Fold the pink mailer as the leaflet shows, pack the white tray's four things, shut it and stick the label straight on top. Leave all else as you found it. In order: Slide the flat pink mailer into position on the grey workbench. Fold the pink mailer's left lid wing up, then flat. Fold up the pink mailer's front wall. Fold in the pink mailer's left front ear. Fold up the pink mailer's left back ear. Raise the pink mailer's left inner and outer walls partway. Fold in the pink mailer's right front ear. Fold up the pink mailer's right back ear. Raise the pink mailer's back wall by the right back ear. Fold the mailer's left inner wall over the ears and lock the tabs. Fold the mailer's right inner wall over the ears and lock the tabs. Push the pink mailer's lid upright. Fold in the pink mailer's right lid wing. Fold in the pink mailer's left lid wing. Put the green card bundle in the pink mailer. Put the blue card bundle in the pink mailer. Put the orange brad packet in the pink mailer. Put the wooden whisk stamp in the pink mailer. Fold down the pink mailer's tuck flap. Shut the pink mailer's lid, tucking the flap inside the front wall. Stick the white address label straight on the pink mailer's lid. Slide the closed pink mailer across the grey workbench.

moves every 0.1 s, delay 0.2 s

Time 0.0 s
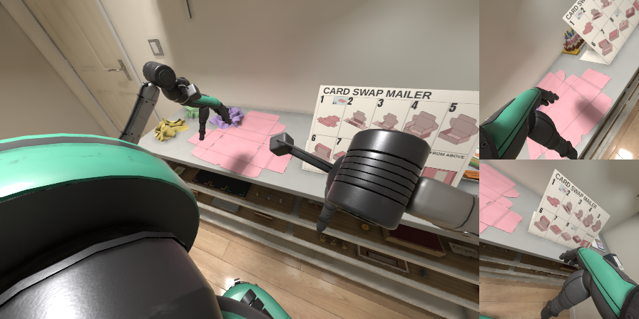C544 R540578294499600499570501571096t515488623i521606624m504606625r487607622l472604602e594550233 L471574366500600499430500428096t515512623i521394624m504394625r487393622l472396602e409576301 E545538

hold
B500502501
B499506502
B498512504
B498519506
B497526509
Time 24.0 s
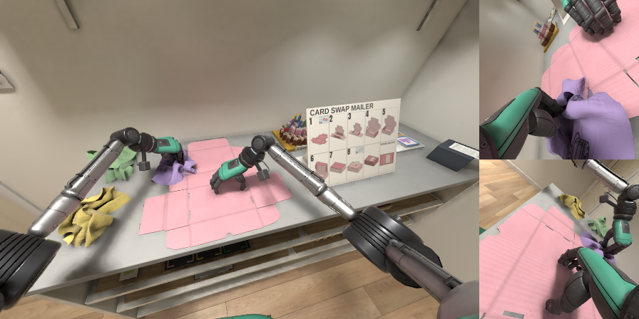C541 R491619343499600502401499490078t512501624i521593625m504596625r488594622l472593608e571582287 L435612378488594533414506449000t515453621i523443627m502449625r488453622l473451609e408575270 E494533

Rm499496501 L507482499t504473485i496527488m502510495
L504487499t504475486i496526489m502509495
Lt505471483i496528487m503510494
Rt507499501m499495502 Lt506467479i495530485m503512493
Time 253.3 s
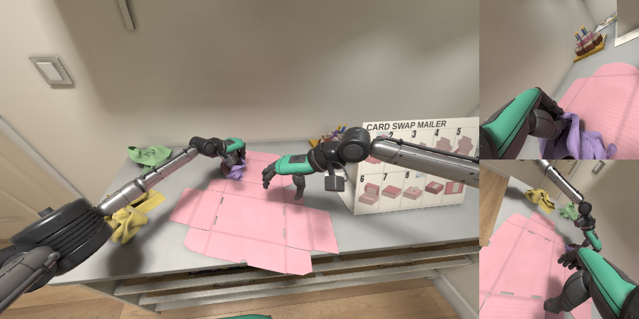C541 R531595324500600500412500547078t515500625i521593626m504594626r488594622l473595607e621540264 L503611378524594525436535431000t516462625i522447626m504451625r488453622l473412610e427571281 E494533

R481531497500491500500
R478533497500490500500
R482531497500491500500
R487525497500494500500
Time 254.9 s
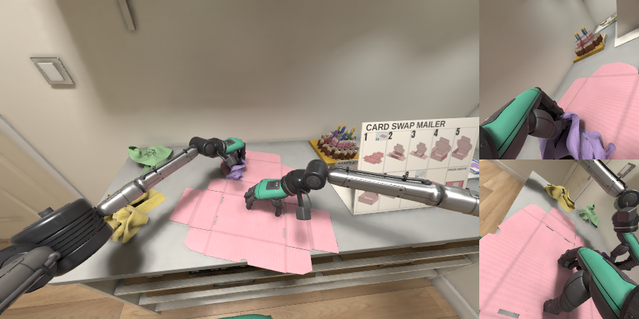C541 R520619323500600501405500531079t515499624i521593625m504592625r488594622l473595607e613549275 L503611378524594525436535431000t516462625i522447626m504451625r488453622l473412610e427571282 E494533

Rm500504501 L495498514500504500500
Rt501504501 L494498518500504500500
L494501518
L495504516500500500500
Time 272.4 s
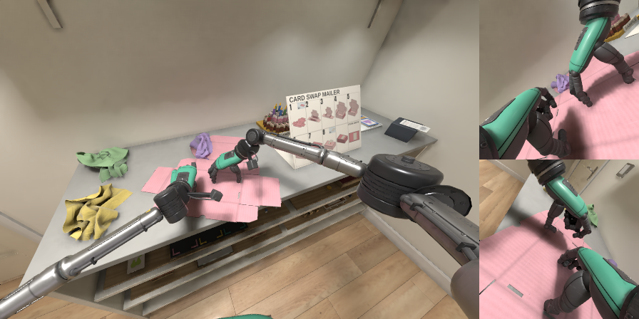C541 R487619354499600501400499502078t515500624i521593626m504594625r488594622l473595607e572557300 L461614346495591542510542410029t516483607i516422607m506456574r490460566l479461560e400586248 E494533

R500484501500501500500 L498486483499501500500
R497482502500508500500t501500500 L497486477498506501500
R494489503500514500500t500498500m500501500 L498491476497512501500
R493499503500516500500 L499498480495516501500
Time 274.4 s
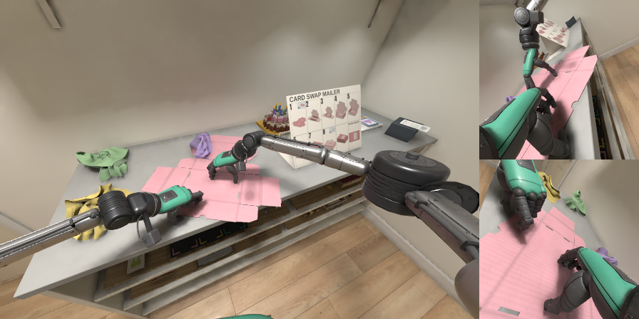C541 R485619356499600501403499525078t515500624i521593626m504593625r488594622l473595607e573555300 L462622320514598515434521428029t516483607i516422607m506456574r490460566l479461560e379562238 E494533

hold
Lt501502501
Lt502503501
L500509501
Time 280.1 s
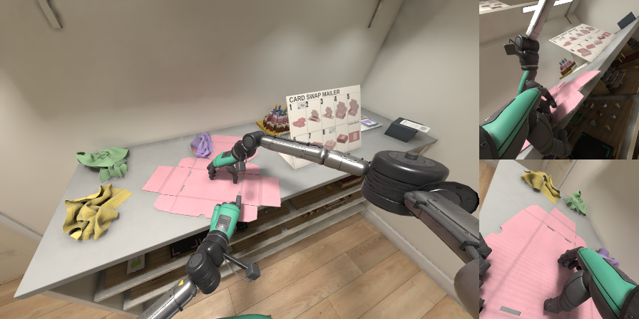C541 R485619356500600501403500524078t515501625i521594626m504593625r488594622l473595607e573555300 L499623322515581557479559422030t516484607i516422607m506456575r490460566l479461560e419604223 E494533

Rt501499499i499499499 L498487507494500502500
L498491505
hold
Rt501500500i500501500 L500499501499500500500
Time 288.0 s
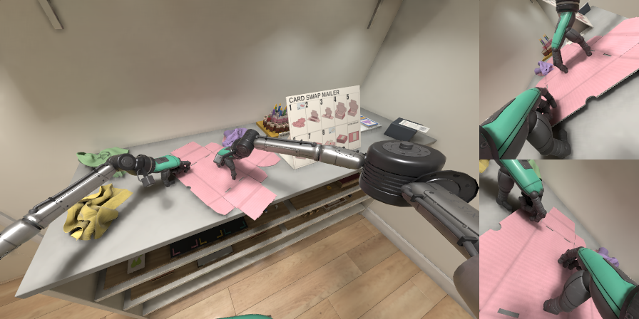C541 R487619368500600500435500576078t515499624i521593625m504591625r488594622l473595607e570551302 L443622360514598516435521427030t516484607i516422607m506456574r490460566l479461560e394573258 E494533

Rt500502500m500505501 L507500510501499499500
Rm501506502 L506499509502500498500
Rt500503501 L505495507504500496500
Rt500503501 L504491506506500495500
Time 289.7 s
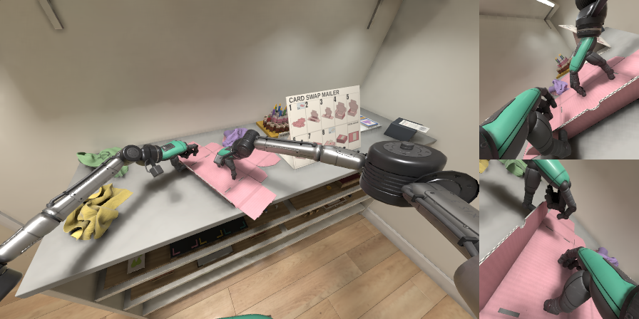C541 R487619368500600501435499576078t515500624i521593625m504592625r488594622l473595607e570551303 L452609371528590532440543432030t516484607i516422607m506456574r490460566l479461560e399576261 E494533

Rm500510501 L518499518e513495518
L519503520
Rm500510500 L518509520
L517513519
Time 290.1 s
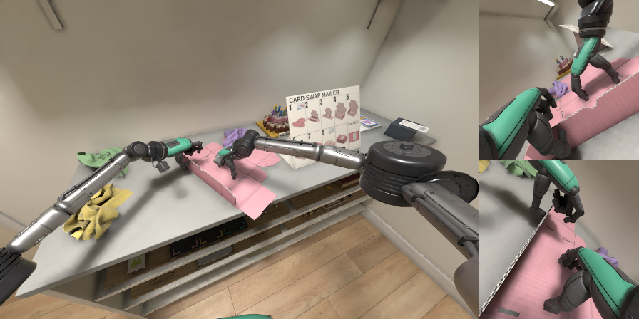C541 R487619368500600501435499576078t515500624i521593625m504593625r488594622l473595607e570551303 L458608376528590532440543432029t515483607i516422607m506456574r490460566l479461560e404574267 E494533

Rm501510500 L514517517
Rm501507501 L511518514t501500499
L507515509t501501500
Rt502503500m501502501 L505513505
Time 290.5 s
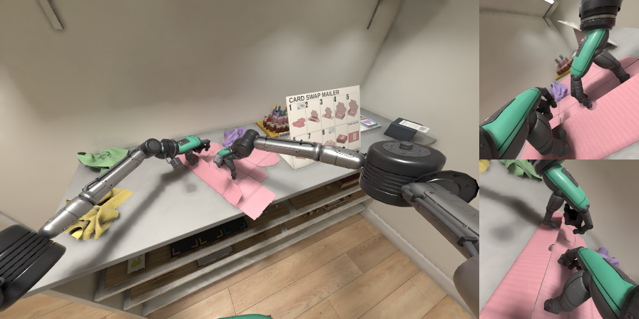C541 R487619368500600501435500576080t514501624i521593625m504598625r488594622l473595607e570551303 L463612382528590532440543432028t515482606i516422607m506456574r490460566l479461560e412575273 E494533

Rm501500501
Rt503502501m502498501 Lt502503501
Rt503502501m502497501 Lt502504501
Rm502496501 L501508502499501500500
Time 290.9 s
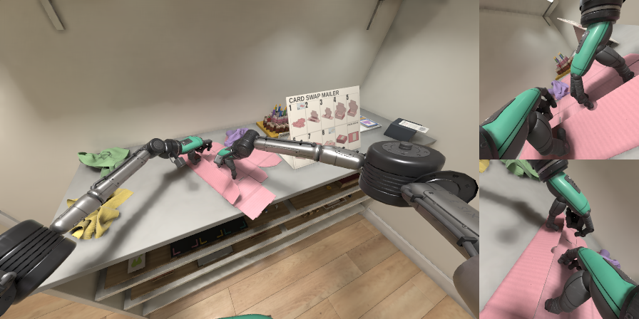C541 R487619369500600501435500576080t513501624i521593625m503600625r488594622l473595607e570551303 L464612384527591533440542432028t515482606i516422607m506456574r490460566l479461560e412575274 E494533

Rt503501500m502495500 L496501498499503500500
Rt504502500m501494500 L491496492499504499500t502503501
Rm501493501 L486494487t502503500
Rm500493501 L483494484t501502500
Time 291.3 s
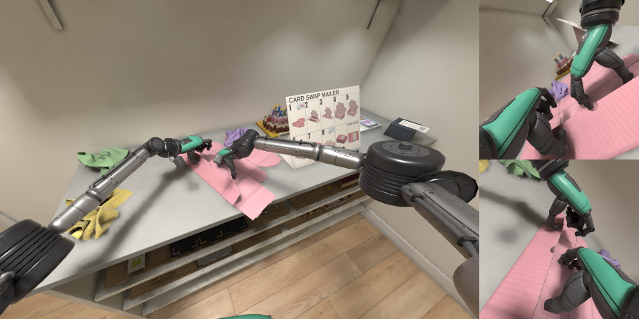C541 R487619368500600501435500576081t515500624i521593625m505599625r488594622l473595607e570551302 L463611382528591531438542433030t516484607i516422607m506456574r490460566l479461560e410574272 E494533

Rm500492501 L481499482
Rm500491501 L481503482
Rt503504501m500490501 L482506482499501501500t500500499
Rm500489501 L485499484497501503500t499498499
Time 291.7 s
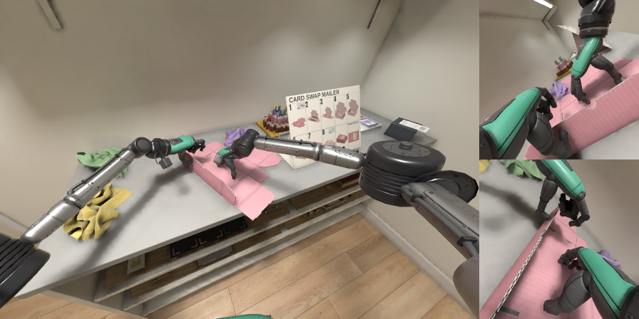C541 R487619368500600501434500575081t515499624i521593625m504598625r488594622l473595607e570551302 L456608375529591531438542434032t517486607i516422607m506456574r490460566l479461560e402575265 E494533

Rm500488501 L491484486494500505500
Rt503505501 L496471487492500507500
Rt503506501m500487501 L498466488491500508500e486475504
Rt503507502 L498468489492500507500
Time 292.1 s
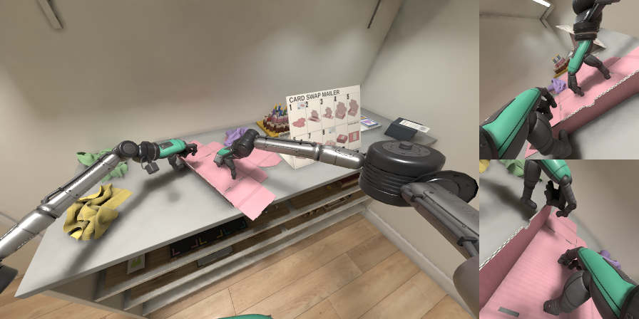C541 R487619368500600501434499575082t515498624i521593625m504597625r488594622l473595607e570551302 L451605368525593526436536432030t517484607i516422607m506456574r490460566l479461560e396571261 E494533

Rm501487501 L498473492493500506500
L499482495494500504500
L500492499497500502500
L500499501
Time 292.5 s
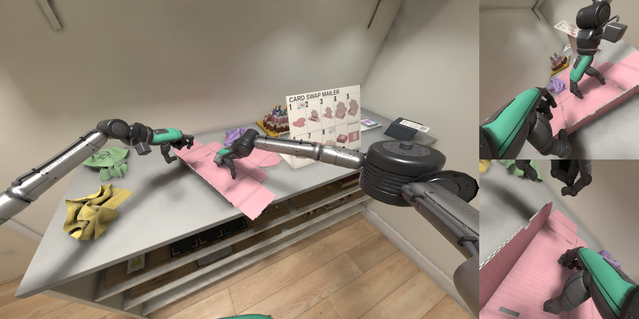C541 R487619368500600501434499575079t515499625i521593625m504593625r488594622l473595607e570551302 L450592363515597517433523429030t516484607i516422607m506456574r490460566l479461560e392563263 E494533

Rt503507500
Rm500491500
Rt503508500
hold
Rm500492500 L501502503
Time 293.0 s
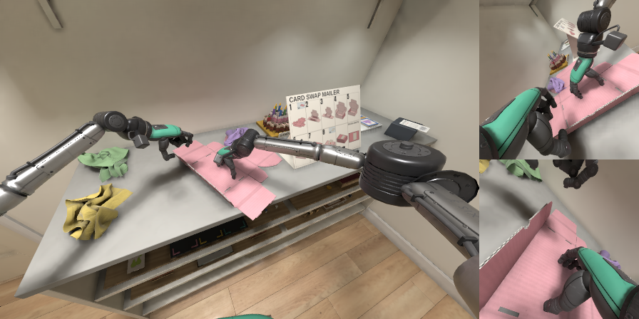C541 R487619368500600501434499575079t515499624i521593625m504592625r488594622l473595607e570551302 L449591362514598515433521429030t516484607i516422607m506456574r490460566l479461560e392563263 E494533

hold
Rt504509501m500493501
hold
Rm500494501
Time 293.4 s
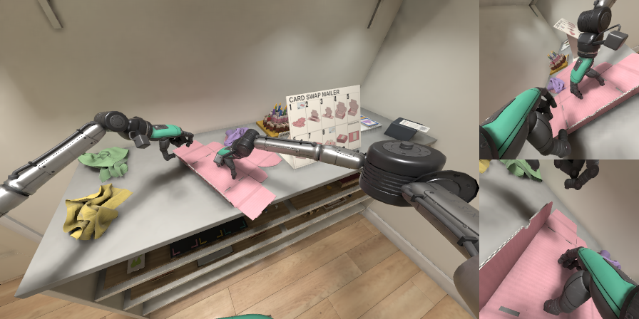C541 R487619368500600501434499575078t515499624i521593625m504592625r488594622l473595607e570551302 L450591362514598515433521429030t516484607i516422607m506456574r490460566l479461560e393563264 E494533

Rt504509501
Rm500494501 Lt500502503i500498505m500500503
Rm500495501 Lt501508512i501489514m499497520
Lt500517516i502479516m499476542
Rt504510501 Lt500523512i506481511m500453544
Rm500496501 Lt499519504i506487502m501450527
Lt499510500i505494499m501462508
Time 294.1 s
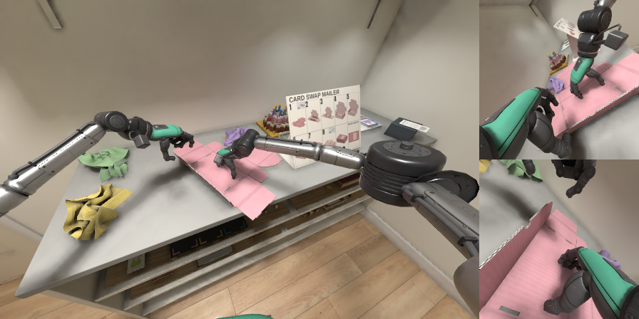C541 R487619368500600501434499575078t515500624i521593625m504592625r488594622l473595607e570551302 L450591362514598515433521429058t517497622i518403624m505444609r490460566l479461560e393563264 E494533

Lt498504499m501480500
hold
Rt504510502m499497501
R503510498 Lt500491501i500505500m500507500
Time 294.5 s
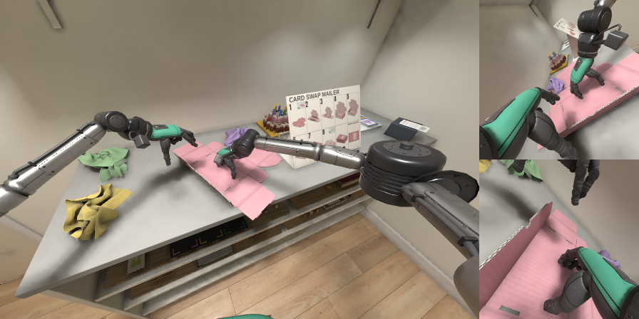C541 R487619368500600501434499575078t515500624i521593625m504592625r488594622l473595607e570551302 L450591362514598515433521429096t515512623i523397625m506396625r490460566l479461560e393563264 E494533

R503500498 Lt500485501i500511500m500513500
R502488499t505508501 Lt500485501m500513501
R501476500 Lt500487500i500506498m500513500
R503469499500497501500t498494499m501502500 L505502495t500487500i500507499m500512500
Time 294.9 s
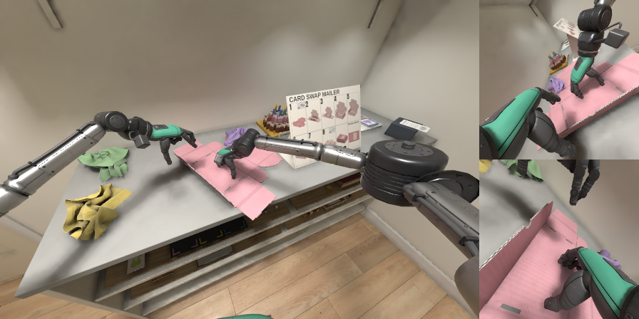C541 R487618367501600500434501575070t517507626i521593625m503591626r488594622l473595607e572550302 L450591362514598515433521429080t515500624i523406627m506404625r490460566l479461560e393563263 E494533

R508470497500492500500t496492498m501503499 L515507486501500499500t500487500i500512500m500512500
R513475496500487500500m501503499e515488497 L525514477502500499500t500495500i500513500m500511500
R517479496500483500500t498496499 L533519470502500498500t500497500i500506500m500505500
R519481495499482500500m500501500 L533520470502500498500t500498500i500505500m500503500
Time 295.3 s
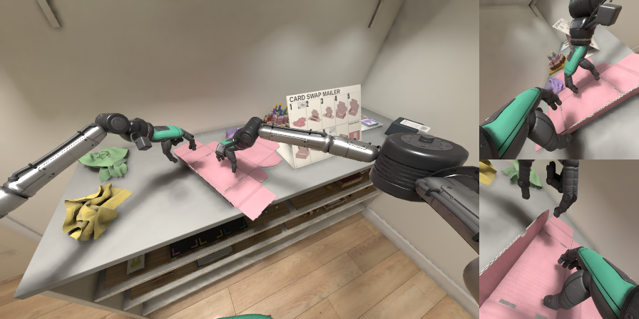C541 R489606366500600500429500570075t516503625i521593625m504592626r488594622l473595607e576545301 L454593359515598516433522429051t515485624i523417625m506420625r490460566l479461560e392565260 E494533

R519482495499481500500 L529519475t500497500
R518481495500481500500 L520518485501500499500t501492499i500505500m500506499r500500499l500500499
R518482496500481500500 L511521495t500499500i500501500m500501500r499500500
R517482496499482500500 L506521502r499500500
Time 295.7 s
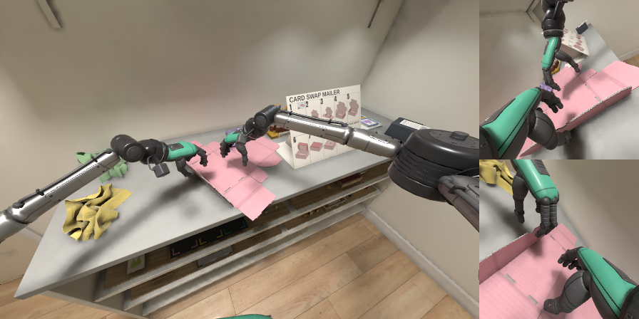C541 R497598365500600500413500549078t515500624i521593625m504593625r488594622l473595607e583544299 L466601348517597519434525430043t515482624i523424625m506425625r490460566l479461560e391569256 E494533

R516484496499484500500 L504521504r500500501
R512488497500488500500 L503517503m500499500r501500500
R506495498 Ll501500500
hold
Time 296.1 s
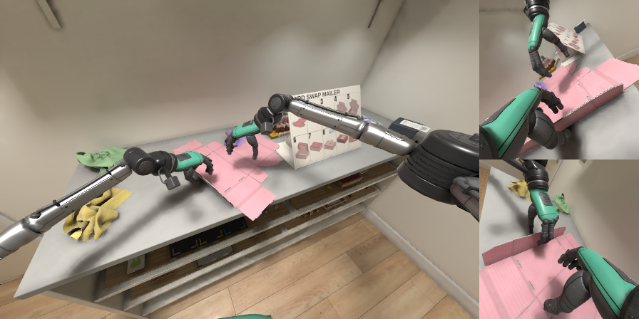C541 R504591363500600500404500527078t515500624i521593625m504593625r488594622l473595607e585543298 L469609348518597519434526430041t515481624i523425625m506425625r490460566l478461559e393572256 E494533

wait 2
R500500500 L500500500
hold
L500499498
hold
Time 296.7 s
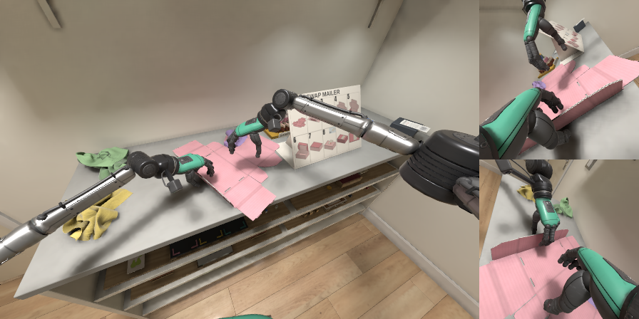C541 R505591363500600500403500524078t515500624i521593625m504593625r488594622l473595607e585543298 L469610349518597519434526430042t515481624i523425625m506425625r491460566l479461559e393573256 E494533

hold
hold
Lt500495500i500504500m500505500
hold
Lt500495500i500504500m500505500
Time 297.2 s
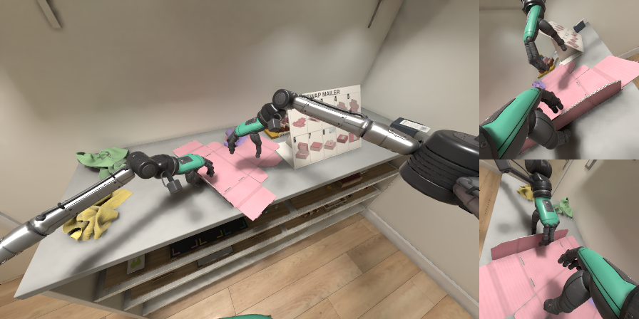C541 R505591363500600500403500524078t515500624i521593625m504593625r488594622l473595607e585543298 L469610348518597519434526430041t515481624i523425625m506425625r491460566l479461559e393572256 E494533

Lt500496500i500504500m500505500
Lt500496500i500504500m500505500
Lt500496500i500504500m500505500
Lt500496500i500504500m500505500
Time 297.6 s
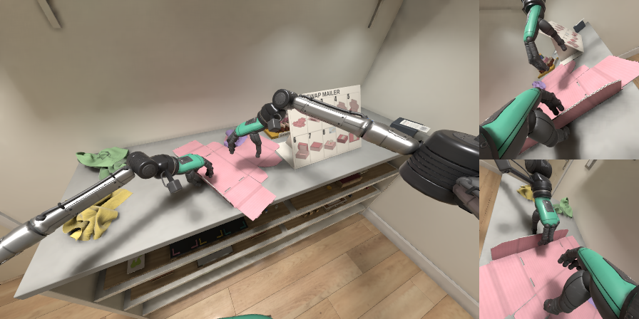C541 R505591363500600500403500524078t515500624i521593625m504593625r488594622l473595607e585543298 L469610348518597519434526430029t515475624i523431625m506432625r491460566l479461559e393572256 E494533

Lt500495500i500504500m500505500
Lt500495500i500504500m500505500
Lt500496500i500504500m500505500
Lt500495500i500504500m500505500
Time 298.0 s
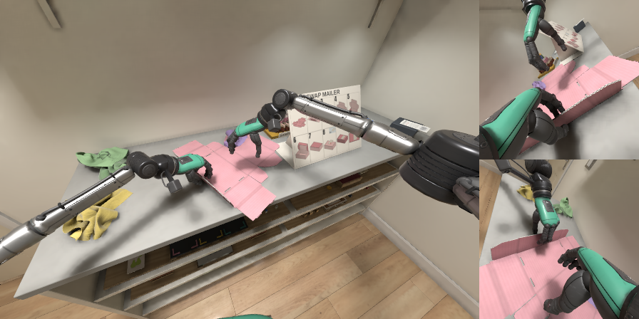C541 R505591363500600500403500524078t515500624i521593625m504593625r488594622l473595607e585543298 L469610348518597519434526430018t515470625i523436625m506439625r491460566l479461559e393572256 E494533

Lt500495500i500504500m500505500
Lt500495500i500505500m500505500
Lt500495500i500505500m500505500
Lt499495500i500505500
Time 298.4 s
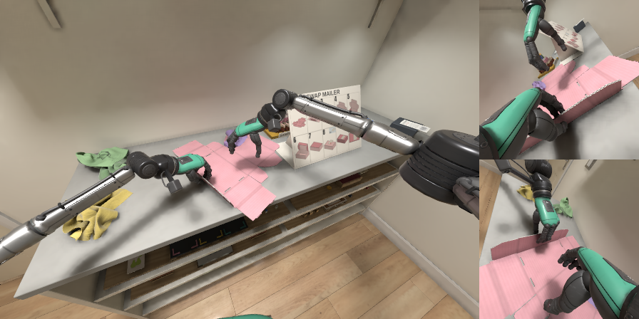C541 R505591363500600500403500524078t515500624i521593625m504593625r488594622l473595607e585543298 L469610348518597519434526430006t516464625i523441625m506445626r491460566l479461559e393572256 E494533

Lt499500499i500505500m500500499
Lt500498499m500502499
Lt502483494i499506498m499509496r500500499l500500499
Lt504467485i497512493m498516491r500500497l500500498
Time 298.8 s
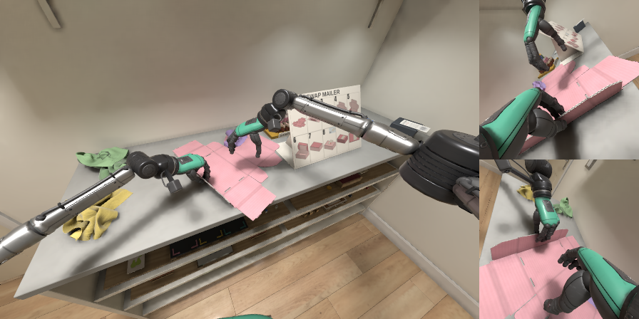C541 R505591363500600500403500524078t515500624i521593625m504593625r488594622l473595607e585543298 L469610348518597519434526430001t515463625i524446626m506446626r491460566l479461559e393572256 E494533

Lt506457475i496518490m498521487l500500497
Lr500500497
L500500498r500500497l501499498
L501500493500499500500m497521486l501499498
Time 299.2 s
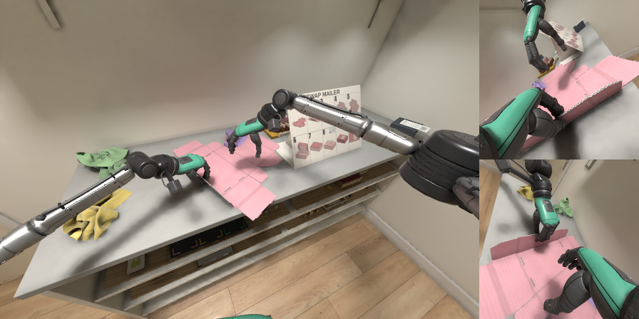C541 R505591363500600500403500524078t515500624i521593625m504593625r488594622l473595607e585543298 L469610348518597519434526430000t515459624i522448625m507448625r491460563l479461557e393572256 E494533

L503500488500496500500t507460476r499500497l500499498
L507500482500493500500
L510500479499491500500m497521487r500499497l500500498
L512500478499488500500
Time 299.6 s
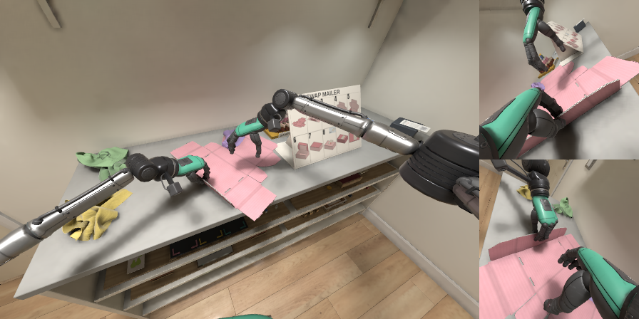C541 R505591363500600500403500524078t515500624i521593625m504593625r488594622l473595607e585543298 L470610345517597520436526428000t515459624i520447625m507448625r490460560l479459554e392573253 E494533

L514501479500486500500t506460476r500499498l500499498
L515501481500484500500
L516501482500483501500e514518497
L517501484500482501500r500499499
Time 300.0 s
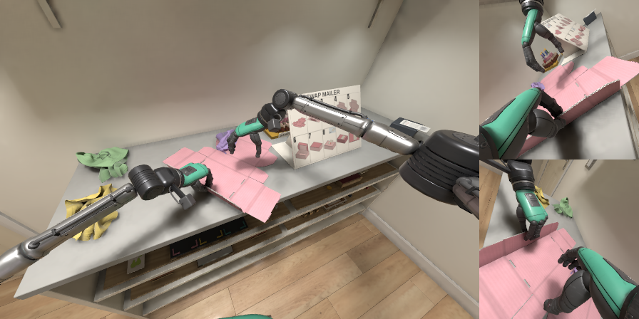C541 R505591363500600500403500524078t515500624i521593625m504593625r488594622l473595607e585543298 L475610336514596522450526418000t515459624i520448624m507448625r490459557l478459552e393579248 E494533

L518501486500482500500
L517501488499481500500
L516501490499481500500m497522486r499499499l500500499
L516501492499482500500
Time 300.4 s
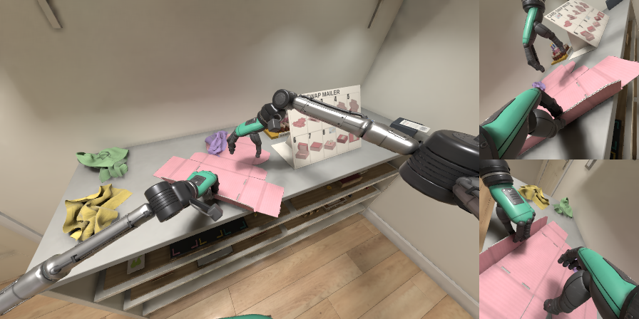C541 R505591363500600500403500524078t515500624i521593625m504593625r488594622l473595607e585543298 L481610330508596525472527408000t514459624i520448624m507448625r490458556l478458551e402587248 E494533

L516501495500483501500
L515501497500484501500
L513501498499486501500
L510501499499488500500
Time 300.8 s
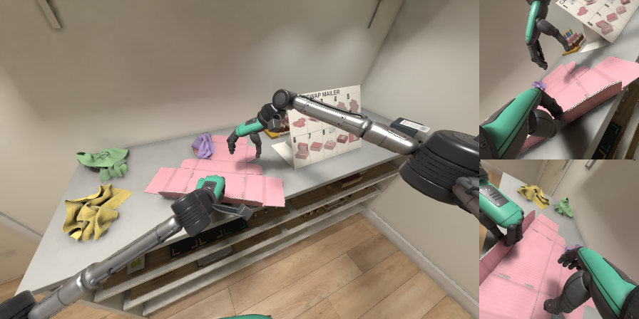C541 R505591363500600500403500524078t515500624i521593625m504593625r488594622l473595607e585543298 L487610328501596526496527404000t514459624i520448624m507448625r490457556l478458551e415594251 E494533

L507501500500492500500
L504501500500496500500
hold
L500501500
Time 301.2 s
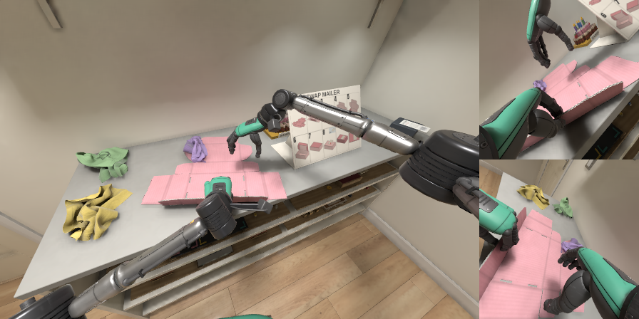C541 R505591363500600500403500524078t515500624i521593625m504593625r488594622l473595607e585543298 L491610327498596526510526404000t514459624i520448624m507448625r490457556l478458551e422596253 E494533

hold
Lt504468484i499514493m498517490
Lt501489496i500505498m499506497
Lt500501500i501500500m500499500
Li501498500
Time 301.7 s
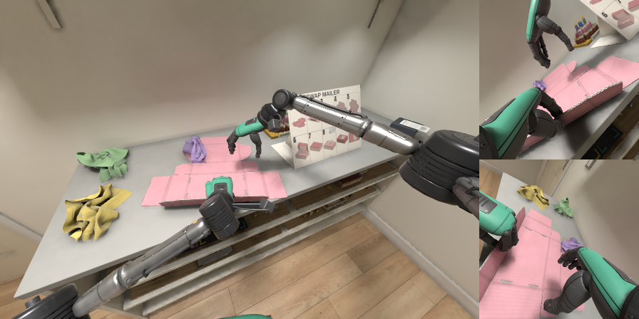C541 R505591363500600500403500524078t515500624i521593625m504593625r488594622l473595607e585543298 L491610327497597526511526404000t514460624i518448624m506447626r490457556l478458551e422596253 E494533

Lt500501500i500498500m500498500
Lt500501500i500497500m500498500
Lt500505500i500494501m500493500r500501501l500501501
Lt501511500i502487501m500487500r501503503
